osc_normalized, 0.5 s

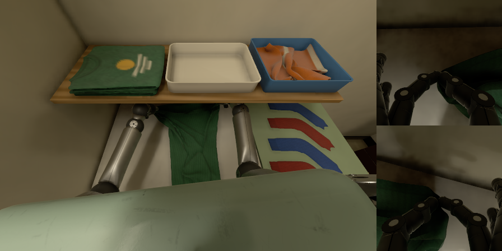R 698 -262 861, 67 7 -74, 21 -97 10, 0, tips 0 -11 145, 23 77 145, 0 6 147, -23 77 145. L 669 166 857, 66 -1 -75, -14 -98 -12, 0, tips 0 7 144, 23 -78 145, 0 -4 148, -23 -78 146. Base. Head -6 59. Camera 122 -8 1511, 51 -6 -86, -11 -99 0

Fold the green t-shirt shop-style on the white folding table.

[-0.001, -0.011, -0.004, -0.001, 0.003, 0.014, 1.00, 0.000, 0.000, 0.000, 0.000, 0.000, 0.000, 0.000, 0.000, 0.000, 0.000, 0.000, 0.000, -0.008, 0.010, 0.002, 0.000, 0.000, 0.000, 0.99, 0.000, 0.000, 0.000, 0.000, 0.000, 0.000, 0.000, 0.000, 0.000, 0.000, 0.000, 0.000, 0.000, 0.000, 0.000, 0.000, 0.000]
